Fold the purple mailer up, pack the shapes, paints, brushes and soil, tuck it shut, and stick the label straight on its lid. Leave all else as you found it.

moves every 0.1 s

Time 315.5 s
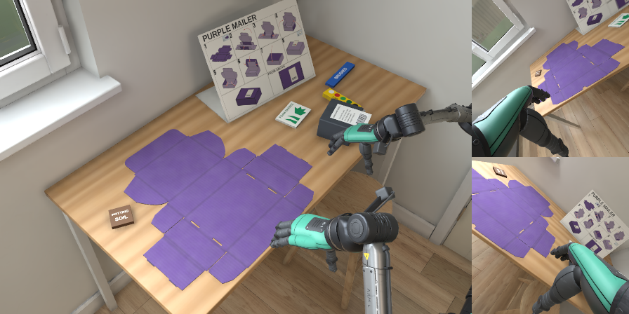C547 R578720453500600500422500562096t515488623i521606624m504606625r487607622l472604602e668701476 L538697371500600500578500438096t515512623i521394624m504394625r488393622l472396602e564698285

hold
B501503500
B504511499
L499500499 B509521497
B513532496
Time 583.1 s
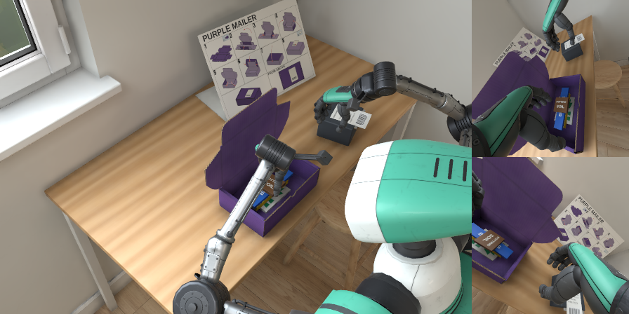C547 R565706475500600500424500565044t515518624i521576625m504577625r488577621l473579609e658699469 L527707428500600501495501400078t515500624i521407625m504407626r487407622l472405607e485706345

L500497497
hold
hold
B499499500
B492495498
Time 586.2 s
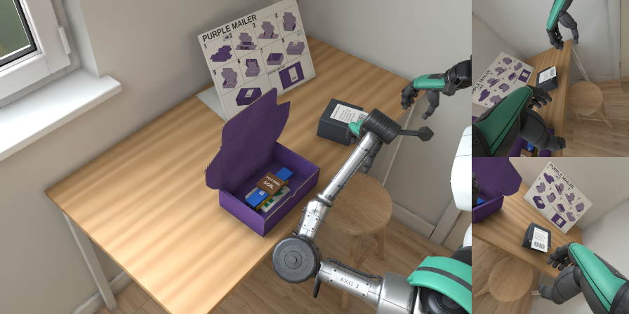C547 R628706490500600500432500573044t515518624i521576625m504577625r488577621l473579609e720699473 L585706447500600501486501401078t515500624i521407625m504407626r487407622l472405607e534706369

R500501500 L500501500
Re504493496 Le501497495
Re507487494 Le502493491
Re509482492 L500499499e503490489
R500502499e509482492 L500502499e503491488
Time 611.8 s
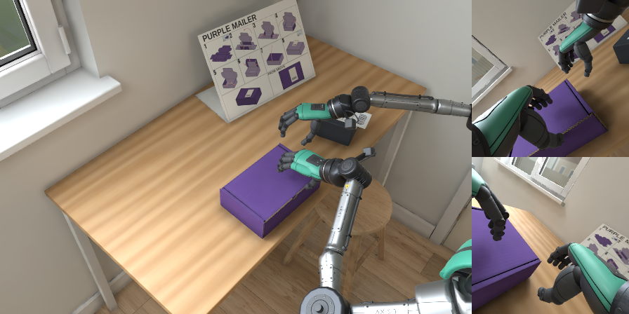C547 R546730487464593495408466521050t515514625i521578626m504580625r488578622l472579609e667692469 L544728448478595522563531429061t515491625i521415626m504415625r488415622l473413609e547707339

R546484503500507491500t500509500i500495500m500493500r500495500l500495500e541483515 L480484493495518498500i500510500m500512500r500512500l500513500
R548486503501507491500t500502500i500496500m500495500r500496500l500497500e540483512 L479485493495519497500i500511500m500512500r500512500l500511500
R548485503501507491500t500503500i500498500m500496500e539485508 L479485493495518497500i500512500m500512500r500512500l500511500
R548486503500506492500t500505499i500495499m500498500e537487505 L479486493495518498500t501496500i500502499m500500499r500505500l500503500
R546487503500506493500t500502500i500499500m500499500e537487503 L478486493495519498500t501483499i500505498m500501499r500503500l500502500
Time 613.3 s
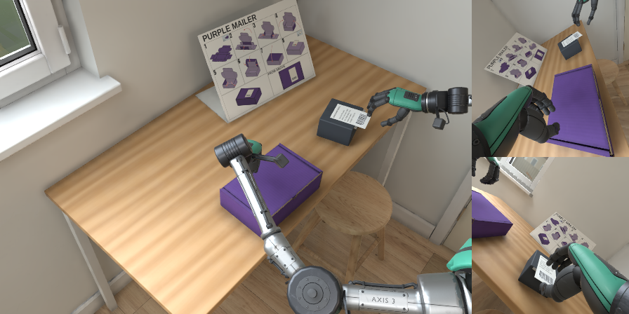C547 R607722499457588520421452538037t515521625i521572625m504573625r488573622l472575609e729676463 L512716438503600502474503403023t515473624i521435625m504434625r488433621l473431609e537686341

R520507508506501510500 L486498496496513499500
R511508507505500509500 L490499497497509500500
R506509506504500509500 L492499498498506500500
R501510504505500510500e502519495 L494499498499505500500
R494513504506500512500e498538492
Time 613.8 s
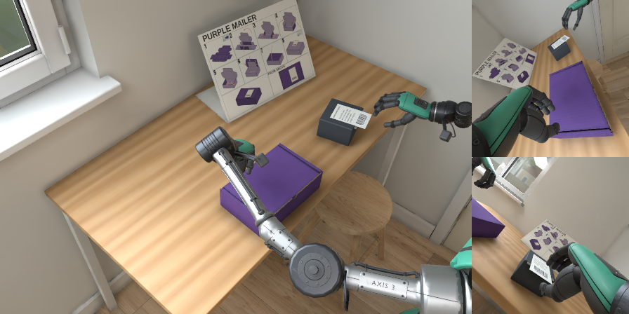C547 R612727503441575529432434533037t515521625i521572625m504573625r488573622l472575609e734678459 L506715436504600497458499409024t515473625i521434625m504434625r488433621l473431609e539681350

R489517505506500513500e495561483
R493514506505500510500e495554481
R500508503502501504500e498527488 L499500500499500500500
R500500501e500507497 L499499500
Re500501500
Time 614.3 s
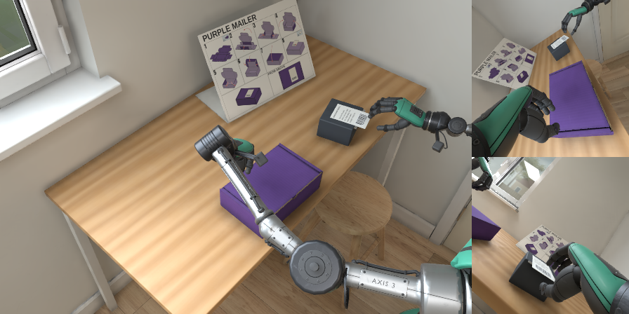C547 R610731505433567533440426530037t515521625i521572625m504573625r488573622l472575609e733697453 L506715436504600496457498410024t515473625i521434625m504434625r488433621l473431609e539681351

hold
hold
hold
R500499499
hold
hold
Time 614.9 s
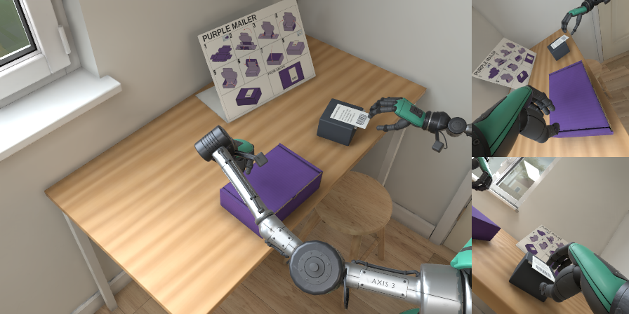C547 R610731505433567533440426530037t515521625i521572625m504573625r488573622l472575609e733697453 L506715436504600496458498409024t515473625i521434625m504434625r488433621l473431609e539681351

R493504503500501500500t500502500i500499500m500499500r500499500l500499500
R487507507t500506500i500495500m500495500r500495500l500495500
R484506508500501500500
R485503507i500495500m500495500r500496500l500495500
R491500505t500505499m500499500
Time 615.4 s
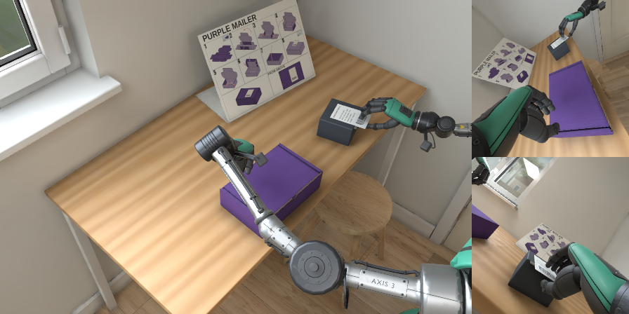C547 R603733508434567534441426531025t515527625i521567625m504567625r488567622l472570609e727701456 L506715436504600496457498410024t515473625i521434625m504434625r488433621l473431609e539681351

Rt500501500i500499500m500499500
hold
Rt500501500i500497500m500497500r500497500l500497500
R500499500t500505500i500495500m500495500r500495500l500494500
Ri500495500m500495500r500495500
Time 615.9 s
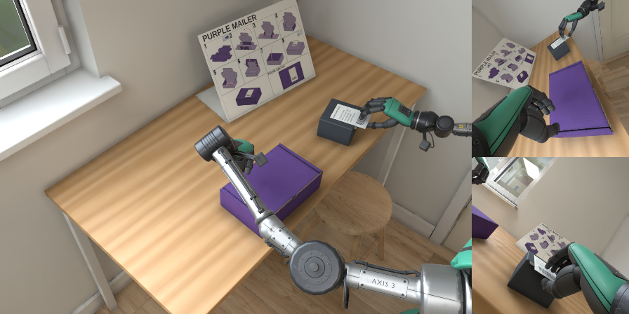C547 R603733508434567534440426531018t515531624i521563625m504564625r488564622l472565609e726701456 L506715436504600496458498409024t515473625i521434625m504434625r488433621l473431609e539681351

Rt500504500i500495500m500495500r500495500l501494500
Rt500504500i500495500m500495500r500495500l501494500
Rt500504500i500495500m500495500r500495500l500494500
Rt499504500i500494500m500495500r500495500l500494500
Rt499505500i500494500m500495500r500495500l500495500
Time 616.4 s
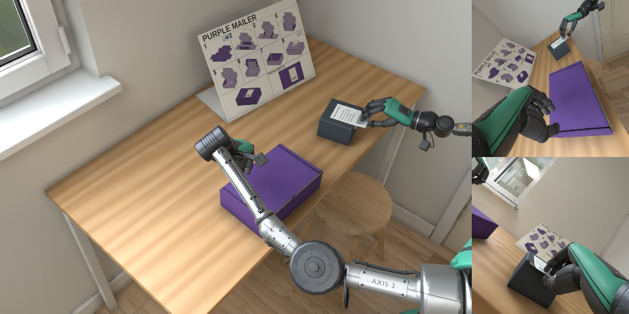C547 R603733508434567534441426531005t515536625i521556626m504556626r488556622l472556610e726701456 L506715436504600496457498410024t515473625i521434625m504434625r488433621l473431609e539681351

Rt500505500m500495500r500495500
Rt500502499i500497499m500499499r500494500l500496500
Rt501506497i500496498m500498498
Rt501510496i499494497m500497498
Rt501513496i499493497r500497499
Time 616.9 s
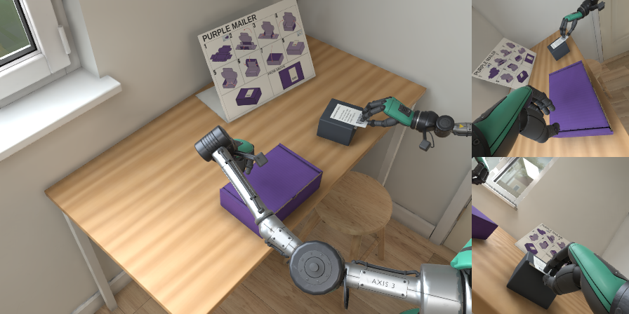C547 R603733508434567534441425530002t515538624i521554625m504555625r487551623l472551610e726701456 L506715436504600496458498409024t515473625i521434625m504434625r488433621l473431609e539681351

hold
Rt501510497r500496498
Rm501497499r501495498 L500500500
hold
R501501500
R502497499
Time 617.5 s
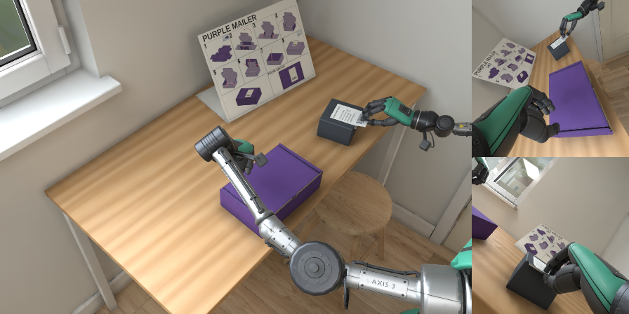C547 R603732508434566534441425530000t515539624i521554625m504554625r487552623l472551610e726701456 L506715436504600496457498410024t515473625i521434625m504434625r488433621l473431609e539681350

R504490498
R506483496
R508477495
R505471496i500494498
R500467496
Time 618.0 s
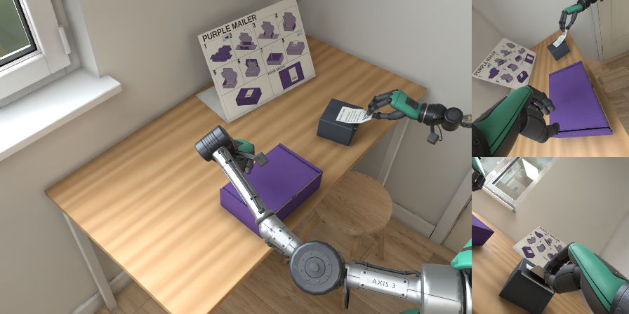C547 R605723507434567534441426531000t515541623i521552625m505553625r488547621l472551610e730691459 L506715436504600496457498410024t515473625i521434625m504434625r488433621l473431609e539681350

R492462494m500498499
R484460492
R477464488500501500500
R471472482500502500500
R463484476500503500500
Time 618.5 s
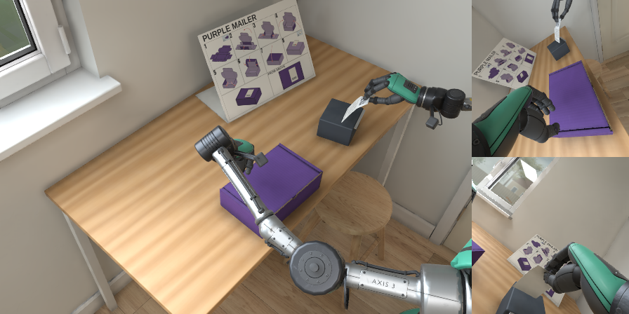C547 R596705501434567535441426531000t515541623i521552625m504553625r488547621l472551610e725684464 L506715436504600496457498410024t515473625i521434625m504434625r488433621l473431609e539681350

R457493472500505500500e460520514
R454498470500506500500e453523513
R453497469500505500500
R454498469500505500500
R454498470500505500500
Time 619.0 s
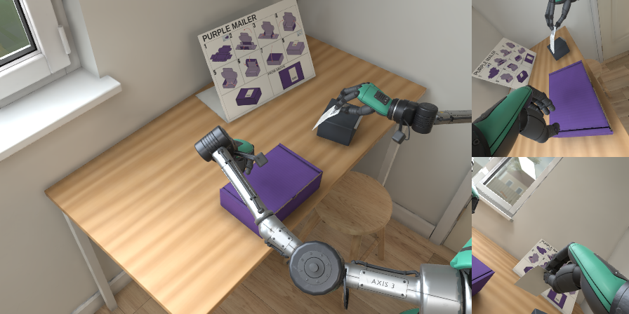C547 R574703488438567540443426536000t515541623i521552625m504553625r488547621l472551610e700696470 L506715436504600496457498410024t515473625i521434625m504434625r488433621l473431609e539681350

R454498470500505501500e441519495
R454498469500506501500e440514491
R454498469501506500500e440511486
R455499470501505500500e442508482
R457500471500504500500t500506498i499495498m500497498e448505480
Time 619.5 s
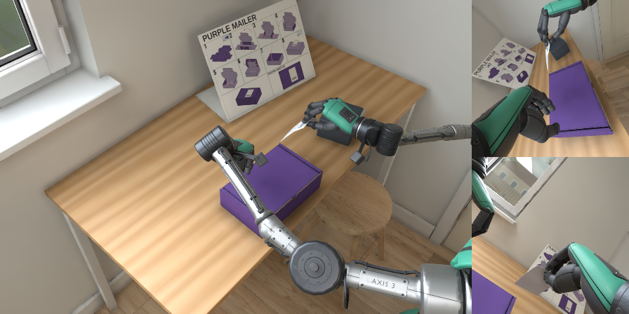C547 R547702470442567547448426542000t515541623i521552625m504553625r488547621l472551610e669703464 L506715436504600496458498409024t515473625i521434625m504434625r488433621l473431609e539681350

R461503473500504500500e453503478
R465506475e461502478
R470510477500501501500e469502479
R473512479e474502480
R477513481e478501481
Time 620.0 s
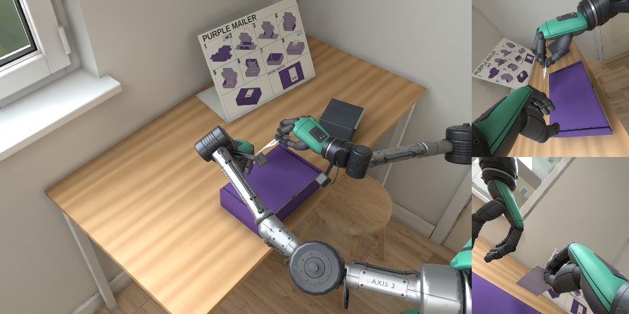C547 R529706457444567549450426544000t515541623i521552625m504553624r488547621l472551610e649704453 L506715436504600496457498410024t515473625i521434625m504434625r488433621l473431609e539681350

R486509487
R495502495
hold
hold
hold
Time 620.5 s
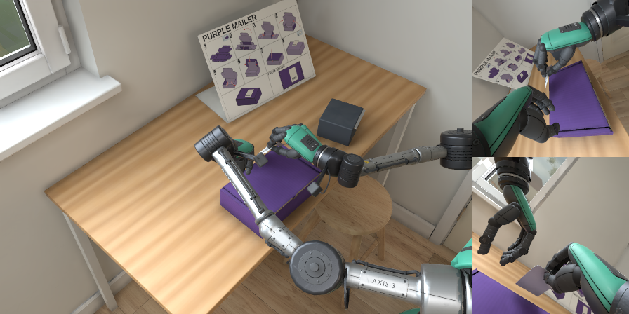C547 R525708454444567549450425544000t515541623i521552625m504553624r488547621l472551610e645704449 L506715436504600496458498409024t515473625i521434625m504434625r488433621l473431609e539681350

R503502497500502500500
R507504494500503500500
R508506492500504500500
R508507493500504500500 L502500502
R509511491 L511504512500499500500
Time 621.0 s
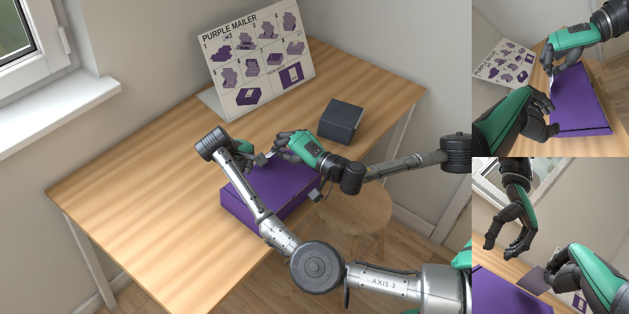C547 R528711451446567552452425546000t515541623i521552625m504553624r488547621l472551610e646707448 L506715436504600496457498410024t515473625i521434625m504434625r488433621l473431609e539681351

R511516489500501500500 L520508523
R512519489501501501500 L526510528500499500500
R512520490502500501500 L527511528
R510520490502500502500e507508499 L526513525e505506510
R508520492502500502500 L525514523e505505509
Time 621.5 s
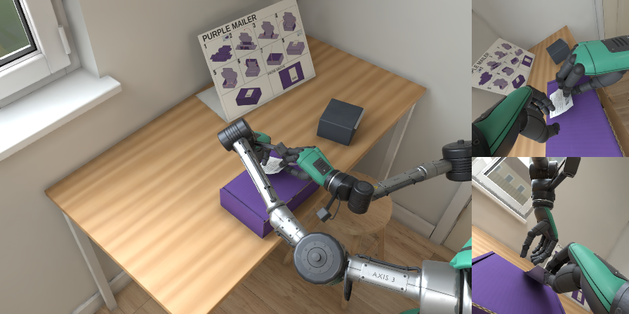C547 R534720446445565553454424545000t515541623i521552625m504553624r488547621l472551610e650712446 L519721449504600496459498409024t515473625i521434625m504434625r488433621l473431609e542684357

R506518494502500502500 L523516520
R505516495502500502500 L521516517
R503510497 L513510510
hold
hold
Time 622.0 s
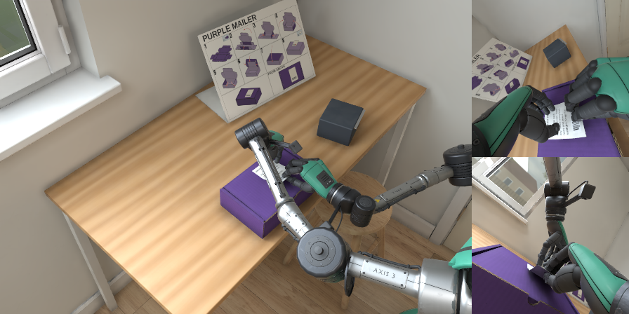C547 R536727444444562555456421543000t515541623i521552625m504553624r488547621l472551610e651715445 L527727456504600496459498409024t515473625i521434625m504434625r488433621l473431609e544687360

hold
L501508499
L503517499500499500500
L502518500
L500512500
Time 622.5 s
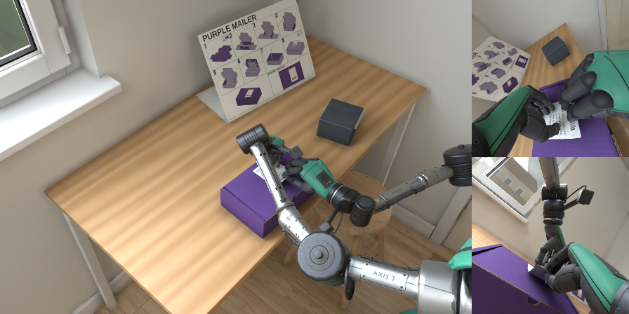C547 R536727444444562555456421543000t515541624i521552625m504553624r488548621l472551610e651715445 L528731456504600496460498409025t516474625i521434625m504434625r488433621l473431609e545689360

L500511499t499499500
L500511499
Rt499508497i500496499l500499500
Ri500497499r500497498 Lt498498500m500499501
R500500501
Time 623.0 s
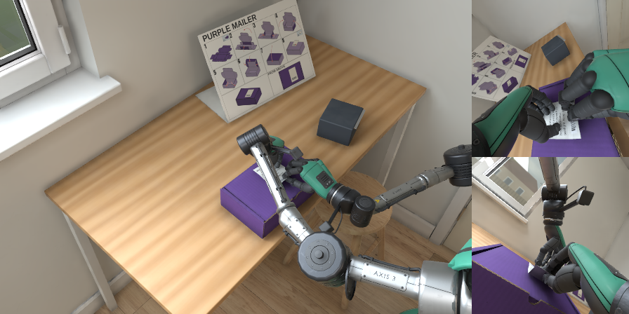C547 R536727444444562555456421543000t515539624i521551625m504552624r488549622l472550610e651715445 L528732456504600497460498409025t516474625i521434625m504435625r488433621l473431609e545689360

hold
Lm500498501
Rt498508497
R499501501 Lt497498499
Rr501496498 Lt497497499
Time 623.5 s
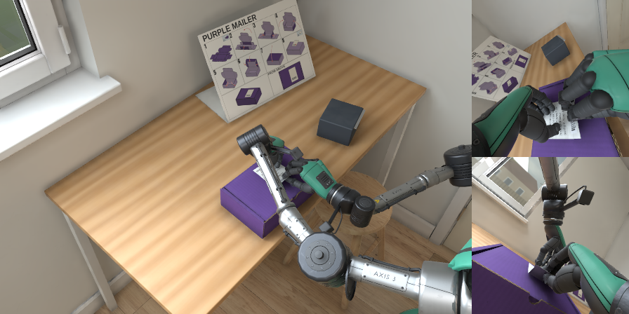C547 R536727444444562555456421543000t515540624i521551625m504552624r487549621l472550610e651715445 L528732456504600497460498409025t516473625i521434625m504434625r488433621l473431609e545689360

Lm500498502
R500500501
Rm500499500
Rt499504499i500499500r501498499 Lm500497502
Rt500499500i500501500m500500499r500501500
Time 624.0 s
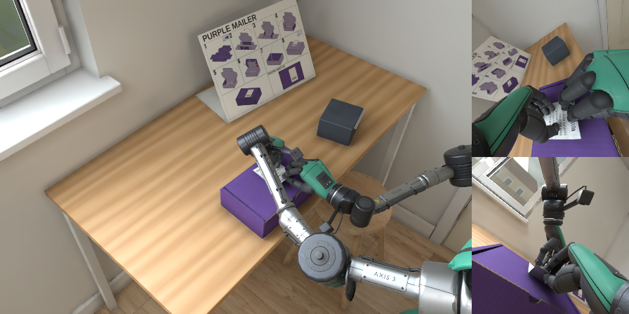C547 R536727444444562555456421543000t515539624i521552625m504552624r487549621l472550610e651715445 L528732456504600497460499409024t515473624i521434625m504435625r488433621l473431609e545689359

Rm500501500l500501500
Rt500498500i500502500m500502500r500502500l500502500 Lm500496502
Rt499498500i500503500m500503500r500503500l500503500
Rt499496500i500504500m500504500r500504500l500504500 Lt498498500m500496503
Rt499490500i500511500m500510501r500514501l500512500
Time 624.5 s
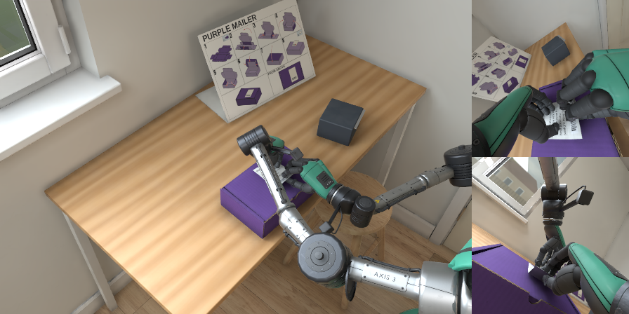C547 R536727444444562555456421543005t515536624i521556625m504556624r487553621l472554610e651715445 L528732456504600497460499409023t515472624i521434625m504435625r488433621l473431609e545690359

Rt499488500m500509501r500512500l500515500 Lm500495503
R499501501t499489500m500507501r500510500l500511500 Lt499498500
Rt499492500l501506500
Ri500501500
Rt499496500i500503500m500502500r500502500l500503500 Lm500494503
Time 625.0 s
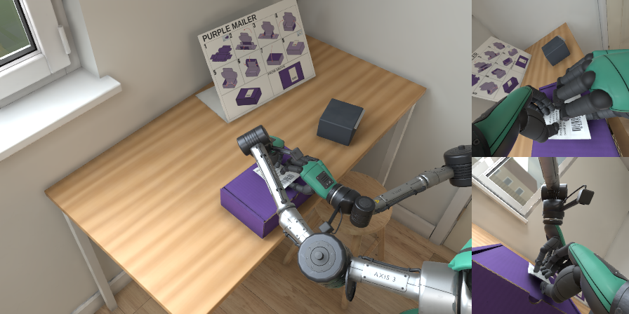C547 R536727444444562555456421543027t515522624i521565625m504565625r487566622l473568610e651715445 L528732456504600497460499409023t514472624i521434625m504435625r488433621l473431609e545690359

R508499497t499495500i500505501m500505501r500504500l500504500 L500508500t499499500
R521496490t499497500i500504500m500504500 L501505500
R530493492499500499500t499492499i500507500m500508500r500508500l500507500 L502503497499501500500m499493503
R533490502497500497500t499492499e524500516 L505502494t501501500m499491503
R533488515495500494500t499493499e528495522 L508503492m499491503
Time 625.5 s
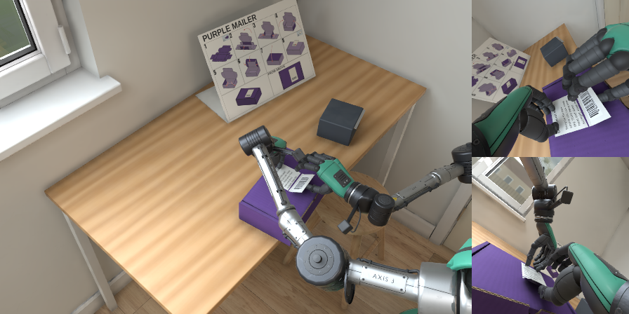C547 R546725443445564554455423545043t516515624i521573625m504573625r487574622l472575610e659717449 L529731455504600497459499409023t514471624i521434625m504433626r488433621l473431609e544690358

R533486525493500493500i500503500m500502500r500502500l500502500e531491524 L510503490
R532486531492500492500t498494500i500506500m500505500r500505500l500506500e531489524 L510504489t501501500
R529485535492500491500t497495500i500505500e530486522 L510505489m499498501
R525485536492500491500e526484520 L510505489m499500501
R521484536492501491500t496500500e523481518 L510504489m500503500
